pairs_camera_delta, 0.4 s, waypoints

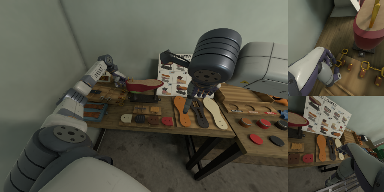R 176 18 387, 0 75 66, 61 -52 59, 96, tips 15 -12 123, 21 106 124, 4 106 125, -13 107 122, -28 104 102. L -178 -67 809, -10 90 43, -73 23 -64, 4, tips 18 -33 107, 18 -61 108, 6 -44 74, -10 -40 66, -21 -39 60. Base. Head 38 42. Camera 532, 0 -75 -66

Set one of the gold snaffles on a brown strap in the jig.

R: position x=+0 y=+0 z=+0 | L: position x=+0 y=+22 z=+22 rotation rx=-0.5 ry=+0.7 rz=+0.0 grip=-1 thumb thumb_x=+0 thumb_y=+0 thumb_z=-1 index index_x=+0 index_y=+0 index_z=+0 middle middle_x=+0 middle_y=+0 middle_z=+0 ring ring_x=+0 ring_y=+0 ring_z=+0 little little_x=+0 little_y=+0 little_z=+0 | base forward=+0 left=+0 turn_left=+0.0
